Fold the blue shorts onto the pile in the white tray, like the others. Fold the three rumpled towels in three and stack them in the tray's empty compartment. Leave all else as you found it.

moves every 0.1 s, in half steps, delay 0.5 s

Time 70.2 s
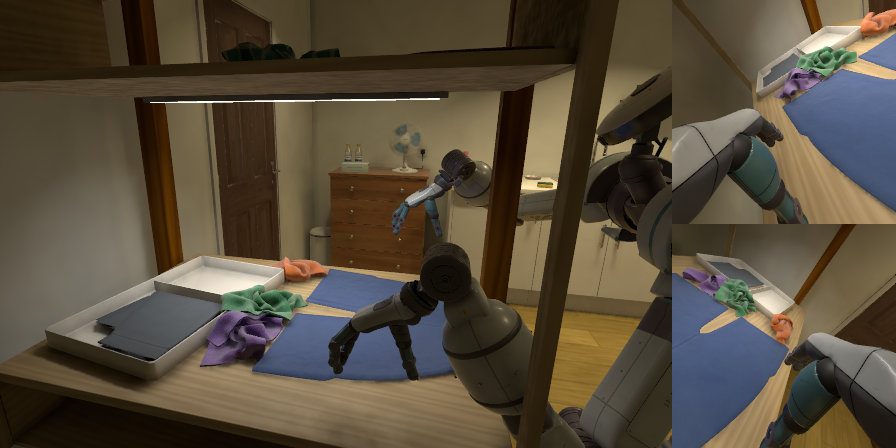C516 R568595560501600500403501526119t521486652i530630654m506630655e674590619 L518618411499600500597501474119t521514652i530370654m506370654e608652380

hold
B500498500
B499494500
B498488500
B498481500
B497475500
B497471500
B496468500
B496465500
B496464500
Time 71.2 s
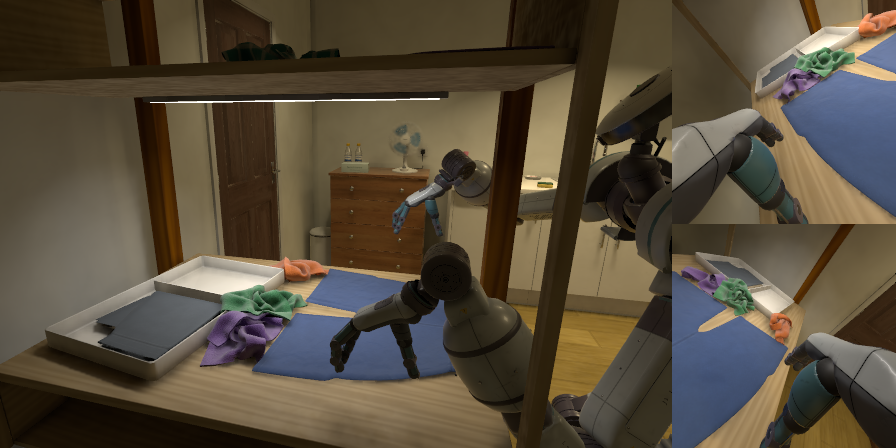C516 R570595562501600500403501526119t521486652i530630654m506630655e675590621 L519618413499600500597501474119t521514652i530370654m506370654e609652382

B496463500
B496464499
B496467500
B496470500
B496474500
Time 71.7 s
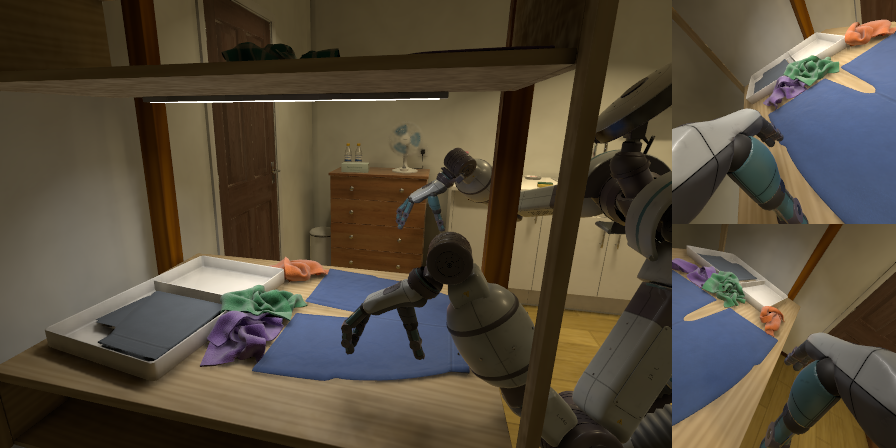C516 R576595580501600500403500526119t521486652i530630654m506630655e682590639 L526618431499600500597501474119t521514652i530370654m506370654e616652400

B497479500
B498486500
B499492500
hold
B499499500
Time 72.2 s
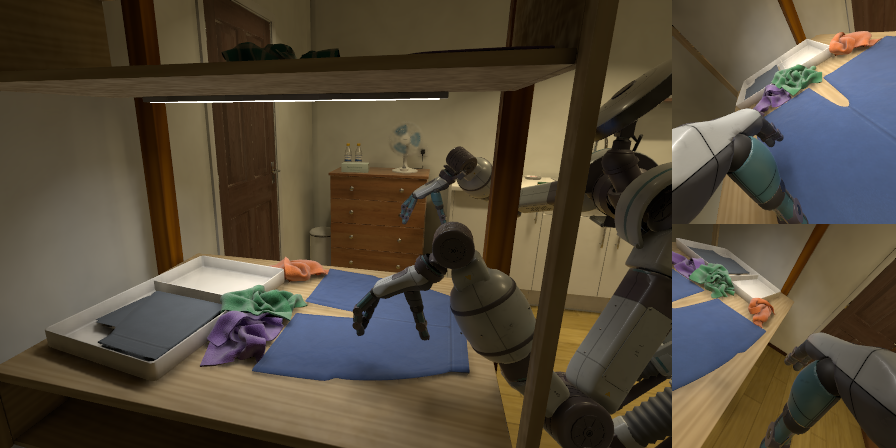C516 R582595595501600500403501526119t521486652i530630654m506630655e687590652 L532618446499600500597501474119t521514652i530370654m506370654e621652414

B497499500
B494499500
B492498500
B491497500
B491497500
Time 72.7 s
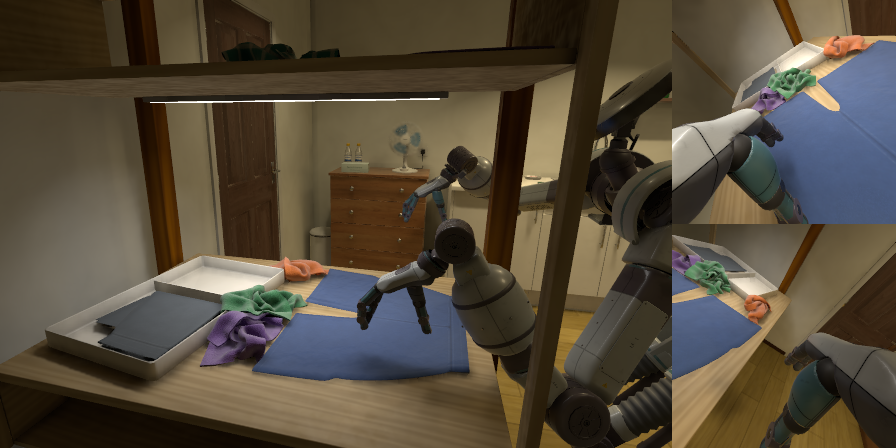C516 R584595600501600500403501526119t521486652i530630654m506630655e690590659 L534618451499600500597501474119t521514652i530370654m506370654e624652420

B490498500
B491498500
B491498500
B493498500
B494498500
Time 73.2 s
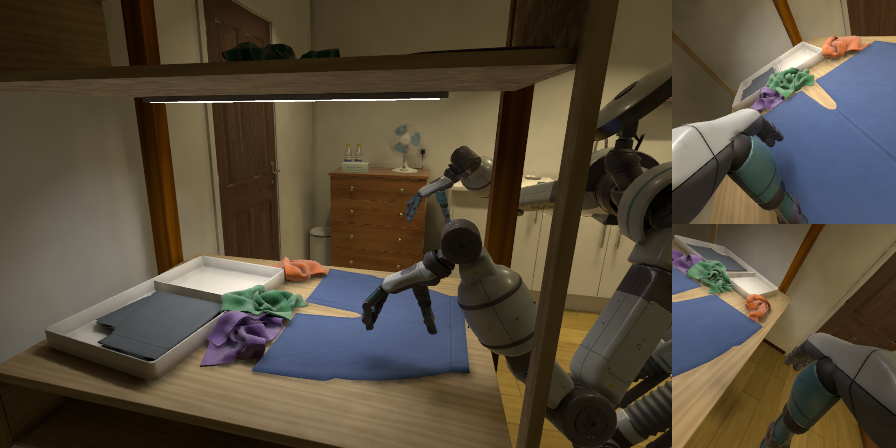C516 R589595600501600500403500526119t521486652i530630654m506630655e694590659 L538618451499600500597501474119t521514652i530370654m506370654e628652420

hold
B499500500
hold
hold
hold
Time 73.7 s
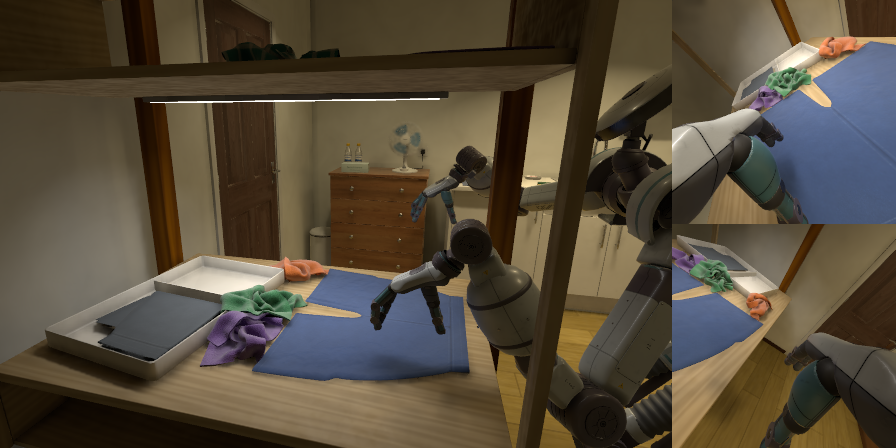C516 R593595600500600500403500526119t521486652i530630654m506630655e698590659 L543618451499600500597501474119t521514652i530370654m506370654e633652420

hold
hold
hold
hold
hold
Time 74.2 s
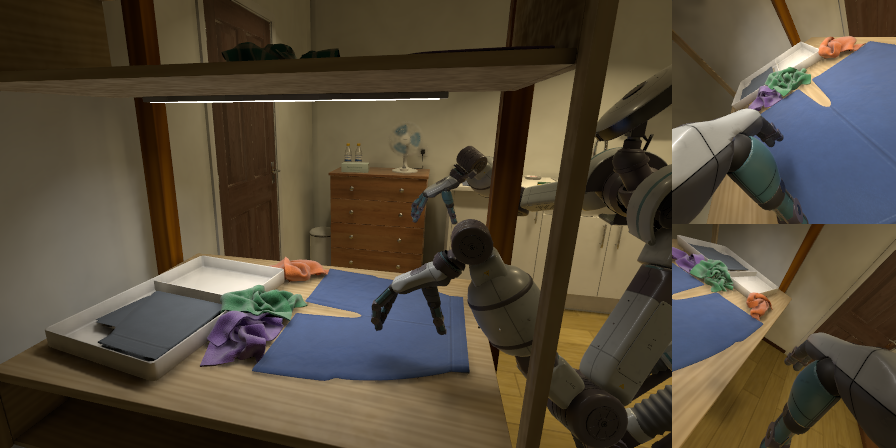C516 R593595599501600500403501526119t521486652i530630654m506630655e698590659 L543618450499600500597501474119t521514652i530370654m506370654e633652420

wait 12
B500497502
B500493505
B501488508
B502482511
B502477514
B502473517
B502470519
B503467522
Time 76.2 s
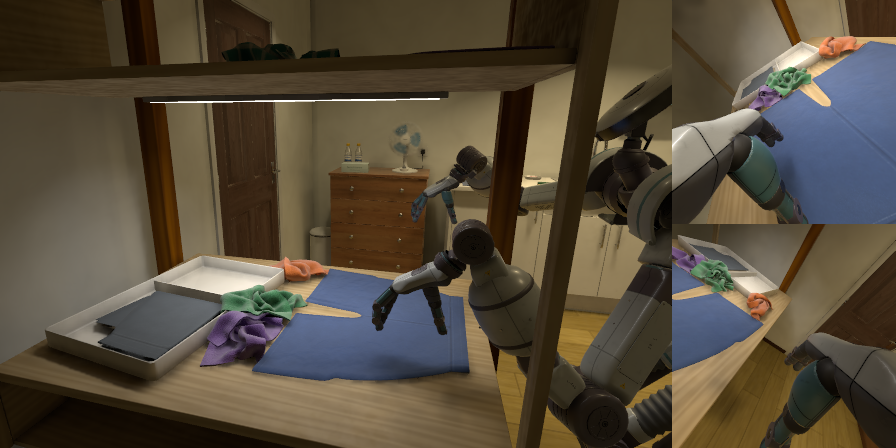C516 R593595599501600500403500526119t521486652i530630654m506630655e698590660 L543618450499600500597501475119t521514652i530370654m506370654e634652421

B503464523
B503463524
B503462524
B503462525
B503462525
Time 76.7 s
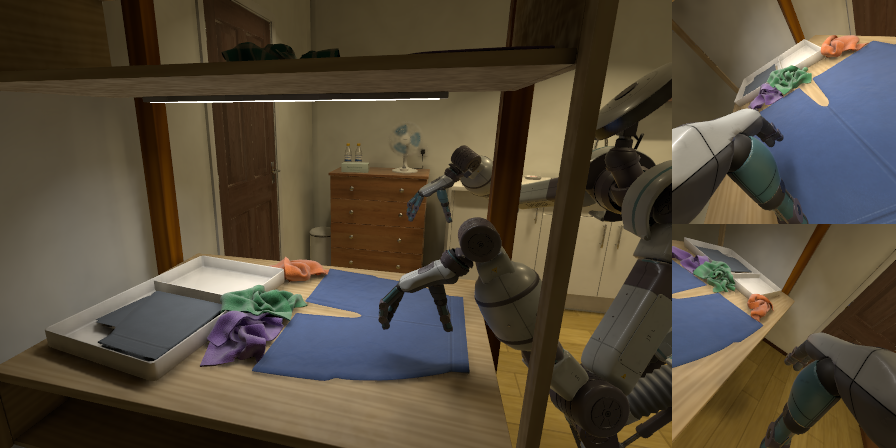C516 R589595605501600500402500520119t521486652i530630654m506630655e688590673 L548618453499600500598501481119t521514652i530370654m506370654e641652430

B503464524
B503466522
B503469520
B502472518
B502476515
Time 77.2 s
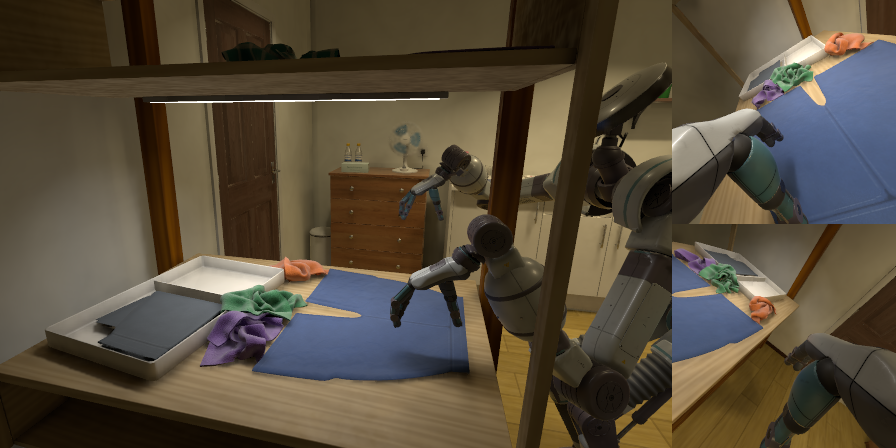C516 R582595612501600500401501511119t521486652i530630654m506630655e675590688 L555618457499600500599501490119t521514652i530370654m506370654e650652442

B501481512
B501486509
B501491506
B500495503
B499496504
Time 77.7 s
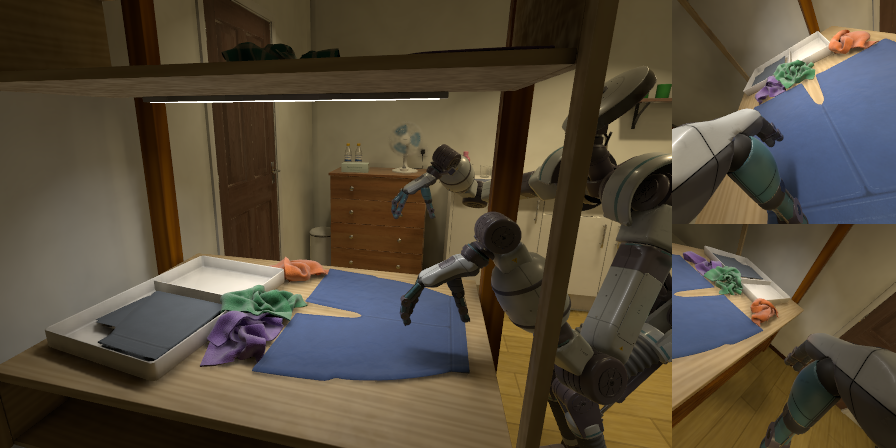C516 R576595617501600500400501504119t521486652i530630654m506630655e666590698 L560618460499600500600501496119t521514652i530370654m506370654e655652450

B496493508
B494487514
B491481520
B489476526
B487471532
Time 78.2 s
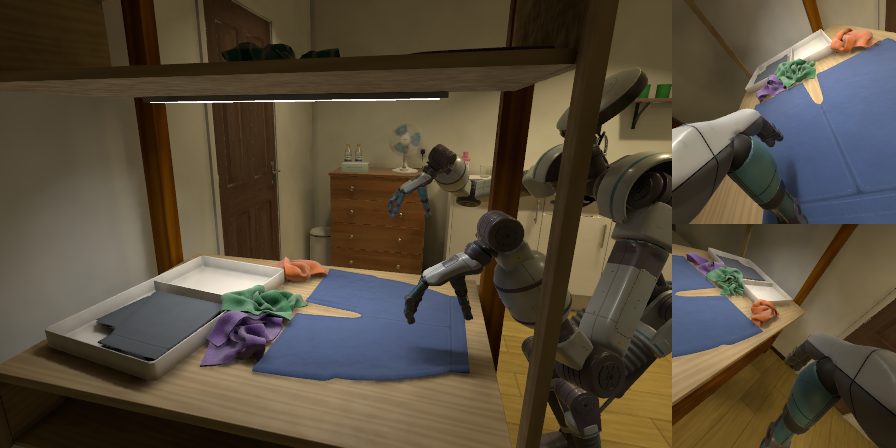C516 R574595619501600500400501501119t521486652i530630654m506630655e661590703 L563618462499600500600501500119t521514652i530370654m506370654e658652455

B485467536
B484465539
B484463540
B484462541
B483462541
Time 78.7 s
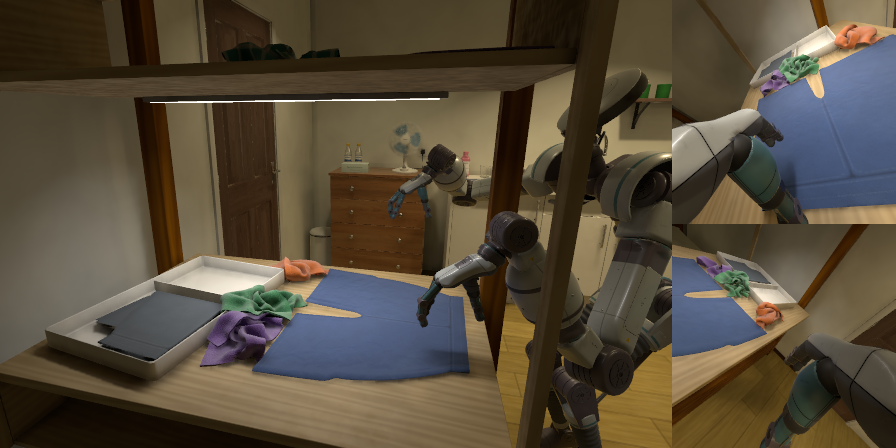C516 R573595617501600500400501495119t521486652i530630654m506630655e655590706 L571618460499600500600501505119t521514652i530370654m506370654e666652458

B483463541
B484465539
B486468535
B487472531
B489476527
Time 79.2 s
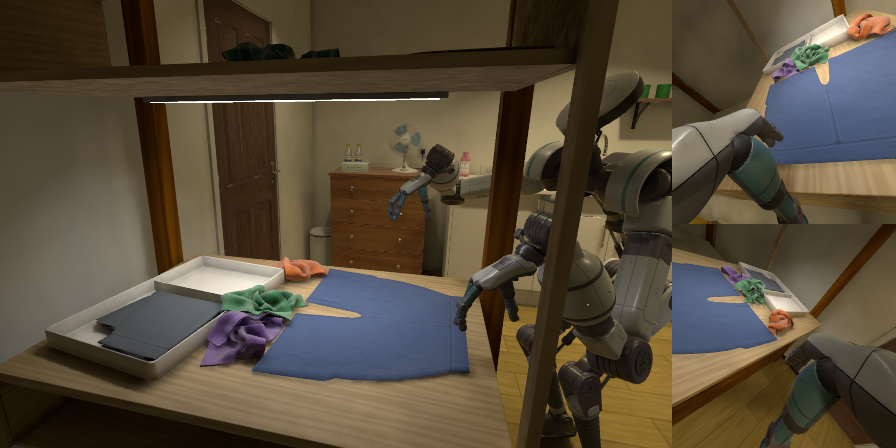C516 R573595612500600500402501480119t521486652i530630654m506630655e638590713 L595618457499600500598501521119t521514652i530370654m506370654e692652471

B491481522
B494486515
B496492508
B498497503
B497497503
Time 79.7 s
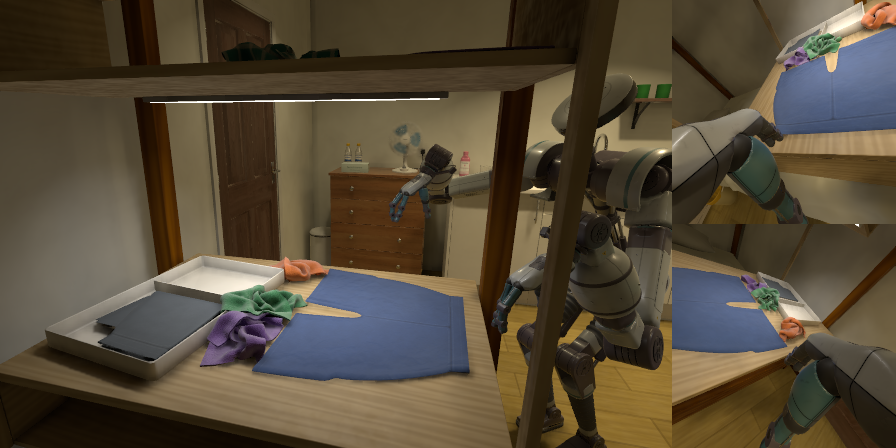C516 R573595609500600500405501468119t521486652i530630654m506630655e628590716 L614618457499600500595501532119t521514652i530370654m506370654e706652481

B494494505
B489489508
B485485511
B481481514
B477478517
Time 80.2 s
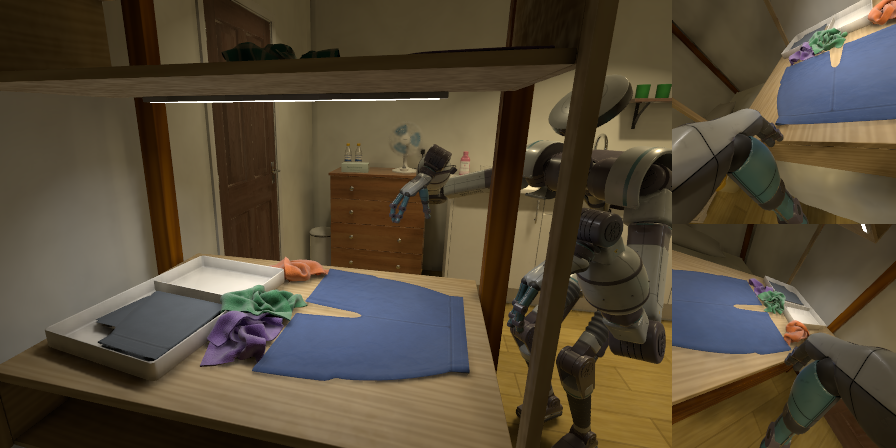C516 R573595607500600500407501463119t521486652i530630654m506630655e622590717 L621618458499600500593501537119t521514652i530370654m506370654e712652487

B474475519
B471472522
B468469524
B466466526
B464464527
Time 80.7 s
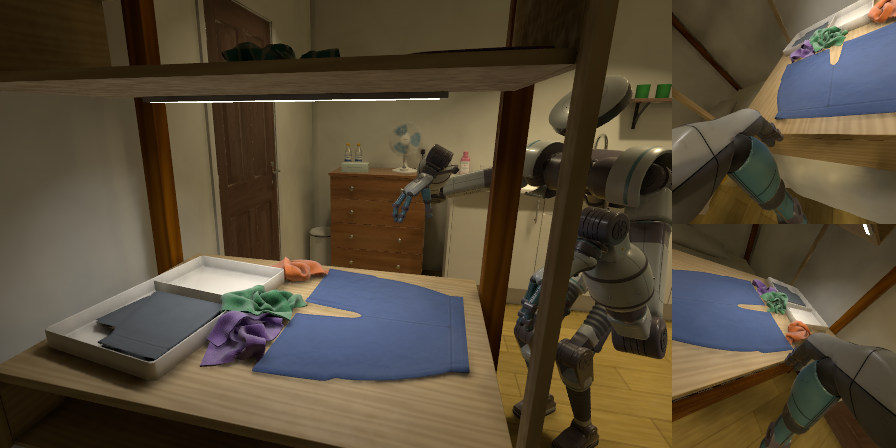C516 R576595609500600501408501460119t521486652i530630654m506630655e622590721 L629618461499600500592501540119t521514652i530370654m506370654e719652493

B462462528
B460460529
B459459530
B459459531
B459459531
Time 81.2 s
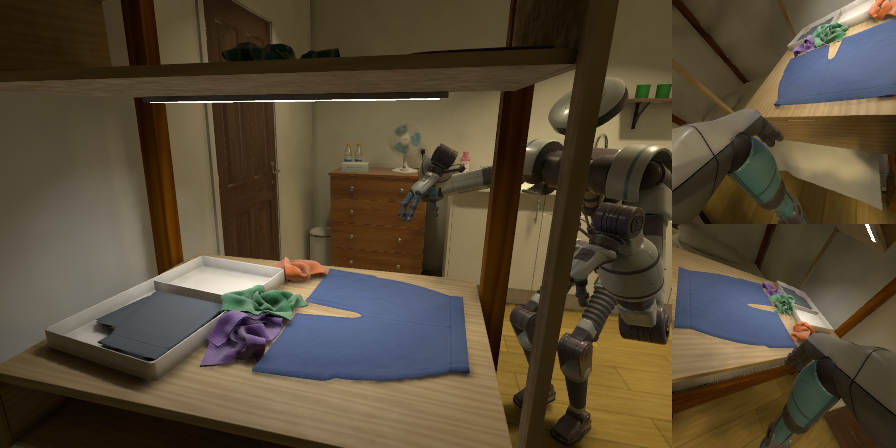C516 R585595616500600501412501452119t521486652i530630654m506630655e621590733 L652618474499600500588501548119t521514652i530370654m506370654e740652516

B459459531
B460459531
B461460530
B462462529
B463464527
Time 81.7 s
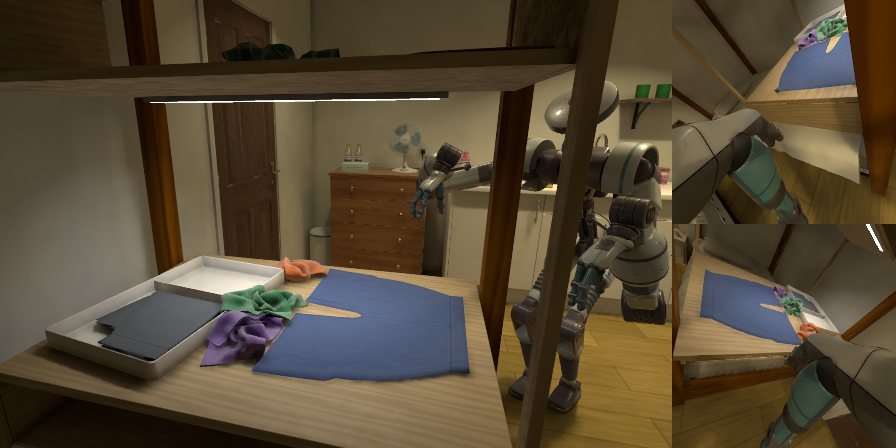C516 R595595625500600501417501444119t521486652i530630654m506630655e618590744 L675618490499600500583501556119t521514652i530370654m506370654e756652538

B465466526
B468468524
B471471522
B474474520
B477478517
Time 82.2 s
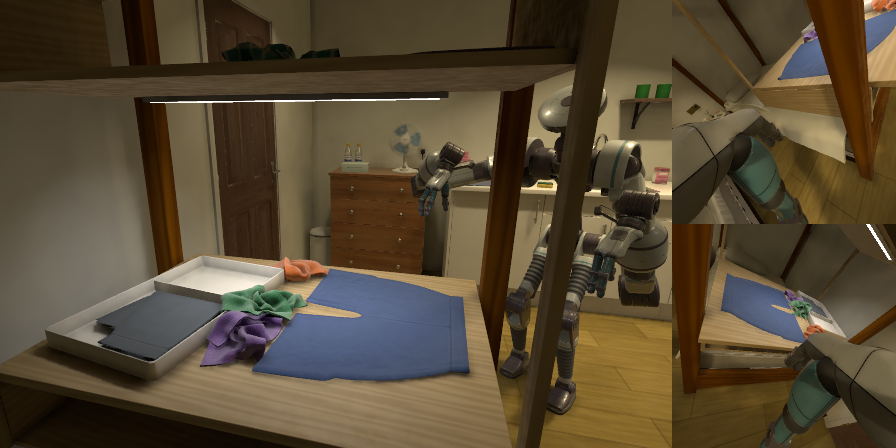C516 R604595637500600501425501434119t521486652i530630654m506630655e613590759 L700618512499600499575501566119t521514652i530370654m506370654e777652573

B480482514
B484485512
B488488509
B493492506
hold
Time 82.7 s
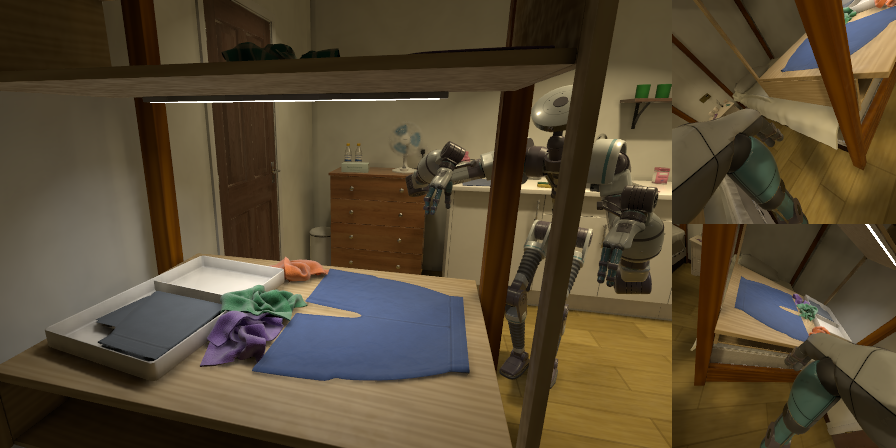C516 R610595645500600500430500429119t521486652i530630654m506630655e610590766 L714618528499600499570501571119t521514652i530370654m506370654e786652591

hold
hold
hold
hold
hold
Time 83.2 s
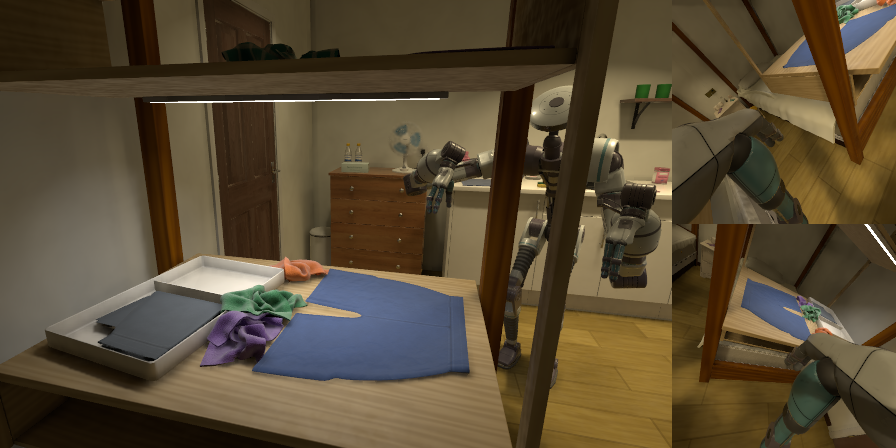C516 R612595650500600500433500426119t521486652i530630654m506630655e608590770 L722617537499600499567501574119t521514652i530370654m506370654e790652603

hold
hold
hold
hold
R503504500500500497500
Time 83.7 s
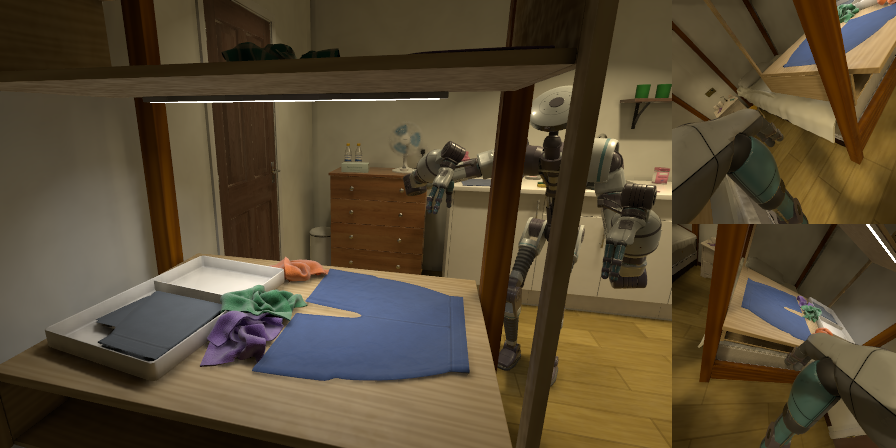C516 R612595649500600501433501426119t521486652i530630654m506630655e608590770 L722618536500600499567501574119t521514652i530370654m506370654e790652602

R506506500500500494500
R508508500499500490500
R510510499498500489500
R514514498499500487500
R517516498499500484500e503502506
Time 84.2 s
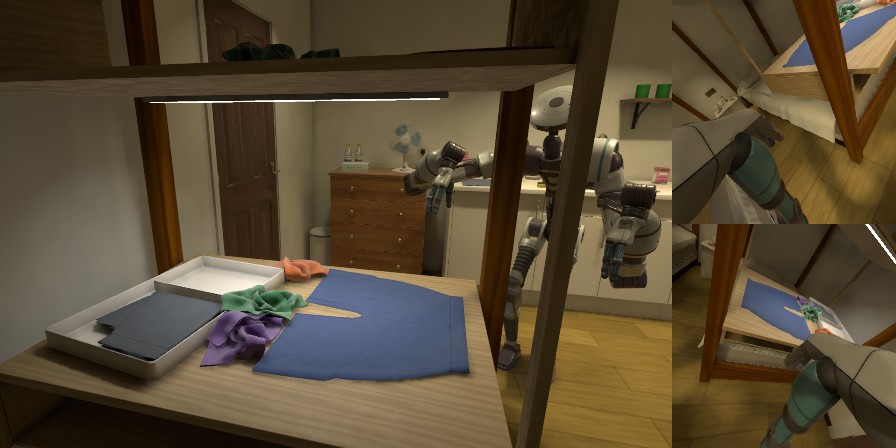C516 R613595649501600501433501426119t521486652i530630654m506630655e608590770 L722618536500600499567501574119t521514652i530370654m506370654e790652603

R521516499498502480500e504500507
R523516501498502477500e504502510
R527518500498502474500e505506509
R528516498497502473500e507506510
R533514497497502470500e507506513
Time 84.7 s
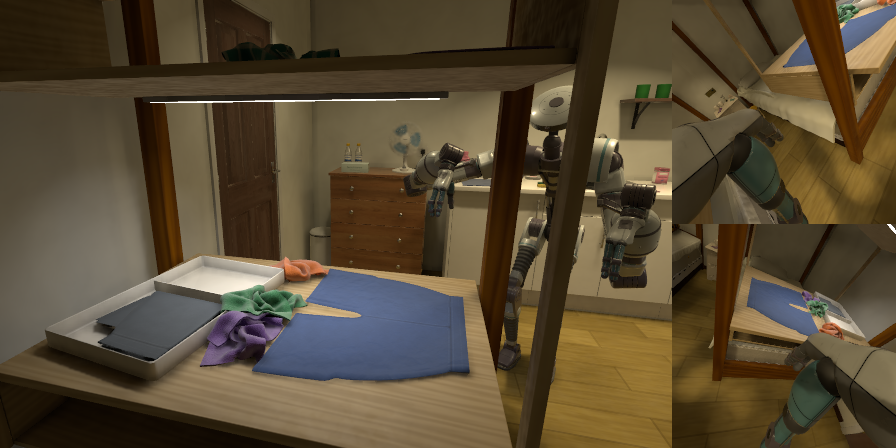C516 R616598649511599500433508426119t521486652i530630654m506630655e609591771 L722618536500600499567501574119t521514652i530370654m506370654e790652603

R536514497497502467500e507508513
R538512497496504463500e508508512
R543508496496504460500e508508514
R546504493495504459500e508506517
R547496492493506457500e508504517
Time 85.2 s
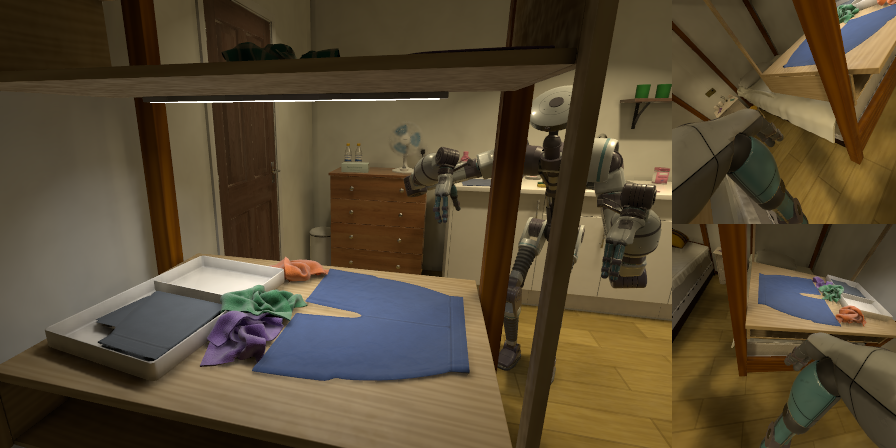C516 R623602649531595498434520427119t521486652i530630654m506630655e610592773 L722618536500600499567501574119t521514652i530370654m506370654e790652603

R550490492492508453500e510506520
R551482488492508450500e509506519
R552476485491510446500e509504519
R549468482491512443500e509504519
R543460482491514440500e510504520
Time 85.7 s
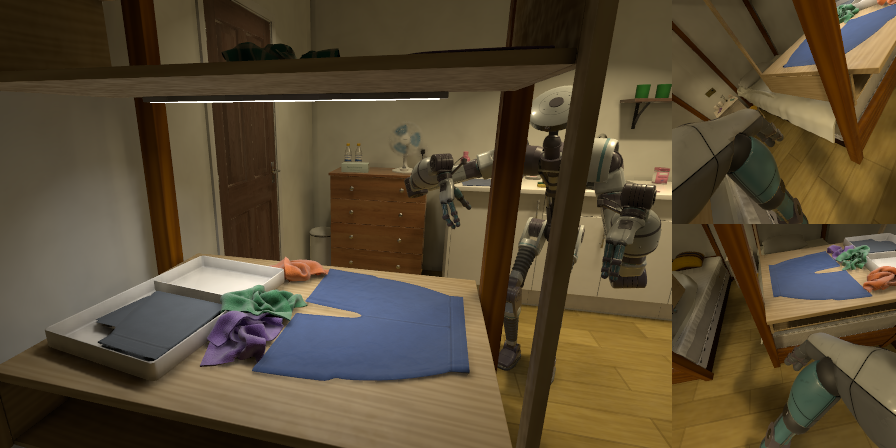C516 R636603647561579493442538428119t521486652i530630654m506630655e611594777 L722618536500600499567501574119t521514652i530370654m506370654e790652603

R536450480491518437500e510502523
R526446478493520433500e510500523
R514442477494522432500e510500523
R498438474496526428500e512500525
R483438472499530425500e510500523
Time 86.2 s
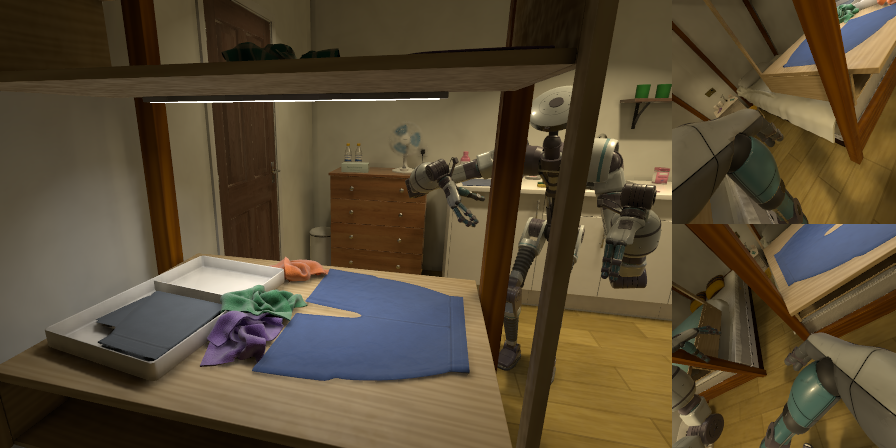C516 R651595643589542481458557429119t521486652i530630654m506630655e614596781 L722618536500600500567501574119t521514652i530370654m506370654e790652603

R464438470500532424500e509498522
R452442471500534424500e509496522
R440448473500536426500e509492522
R434456476503538432500e508492520
R430462480504538436500e505490517
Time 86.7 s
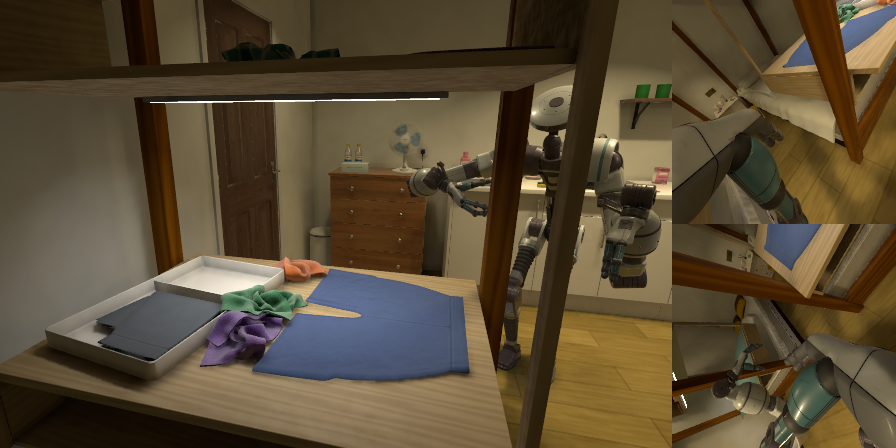C516 R654576635588478459487572432119t521486652i530630654m506630655e617596788 L722618536500600500567501574119t521514652i530370654m506370654e790652603

R431466487504538439500e504488516
R432470494501538442500e502486514
R435472500501536445500e501484513
R437480506502536446500
R439486513501536448500
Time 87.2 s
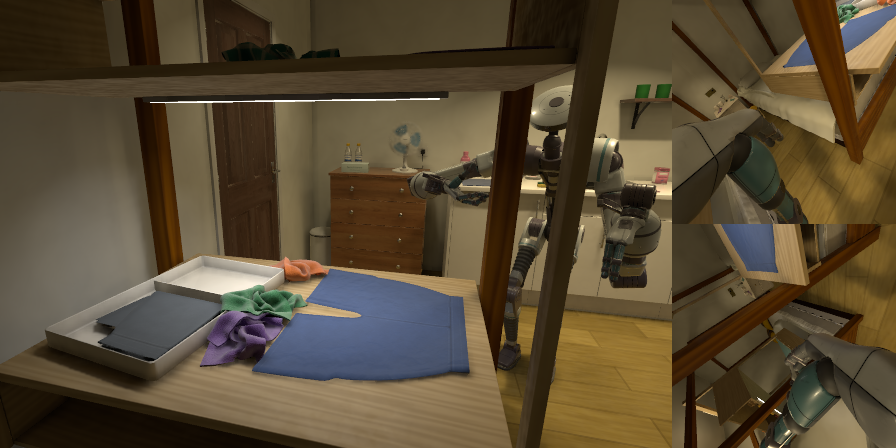C516 R638562627548438438510574433119t521486652i530630654m506630655e618594792 L722618536500600499567501574119t521514652i530370654m506370654e790652603

R441496519502536449500e500486508
R442504526502536449500e498482510
R446512533499538449500e498480510
R452522539499538449500e500484508
R456530543501538448500e498488504
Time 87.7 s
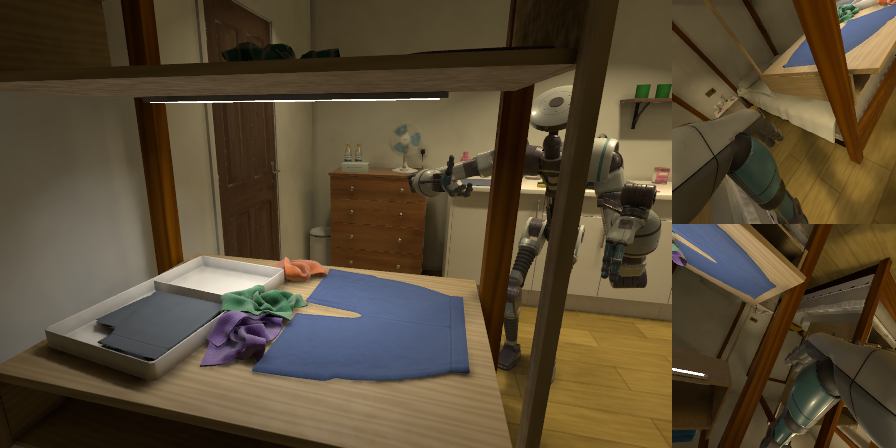C516 R618555627492429431523566429119t521486652i530630654m506630655e618591795 L722618536500600499567501574119t521514652i530370654m506370654e790652603

R460540545499538446500e497498500
R464548541497538443500e493506487
R473558527493536433500e489520467
R486562502487530430500e482534445
R498556474484522436500e480542428
